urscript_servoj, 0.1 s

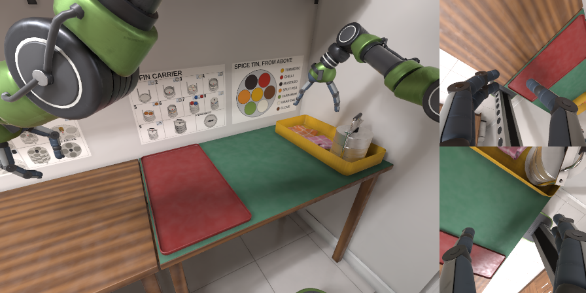R joints 10 -4 117 27 -83 138, 476 -240 299, 0 -1 -100, -82 -58 1, 126, tips 0 -75 146, 12 74 146, -12 74 147. L joints 59 39 52 52 -109 83, 464 633 303, 9 -24 -97, 63 -74 25, 45, tips 0 32 146, 12 -30 147, -12 -30 147. Torso joints 842. Base. Camera -85 400 570, 80 -33 -50, -40 -92 -4
servoj([0.1766, -0.0722, 2.0341, 0.4717, -1.4456, 2.4146]) # right
rq_move(0) # right
set_thumb([0.000, -0.075, 0.146]) # right
set_index([0.012, 0.074, 0.146]) # right
set_middle([-0.012, 0.074, 0.147]) # right
servoj([1.0215, 0.6758, 0.9106, 0.9149, -1.8997, 1.4505]) # left
rq_move(164) # left
set_thumb([0.000, 0.032, 0.146]) # left
set_index([0.012, -0.030, 0.147]) # left
set_middle([-0.012, -0.030, 0.147]) # left
set_torso([0.842])
set_base([0.000, 0.000, 0.0000])

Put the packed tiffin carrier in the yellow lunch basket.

servoj([0.0501, -0.0546, 2.0183, 0.4506, -1.4149, 2.4677]) # right
set_index([0.012, 0.074, 0.147]) # right
rq_move(163) # left
set_middle([-0.012, -0.031, 0.147]) # left
set_base([0.000, 0.000, 0.0001])
